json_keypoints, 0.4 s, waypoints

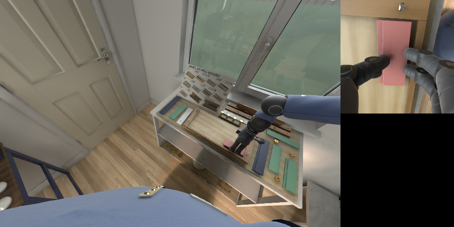R 531 -321 810, -1 2 -100, -91 41 1, 22, tips 0 -24 176, 15 21 179, -15 21 178. Base. Camera 131 11 1505, 63 15 -76, 23 -97 -1
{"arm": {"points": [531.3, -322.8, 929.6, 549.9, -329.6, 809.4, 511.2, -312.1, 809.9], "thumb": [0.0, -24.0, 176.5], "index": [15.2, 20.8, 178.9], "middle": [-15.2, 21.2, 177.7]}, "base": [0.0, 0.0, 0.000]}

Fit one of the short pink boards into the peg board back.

{"arm": {"points": [531.5, -323.9, 923.8, 543.3, -327.1, 803.6, 517.9, -315.5, 804.1], "thumb": [0.0, -24.0, 175.5], "index": [15.2, 21.8, 177.9], "middle": [-15.2, 23.2, 177.7]}}
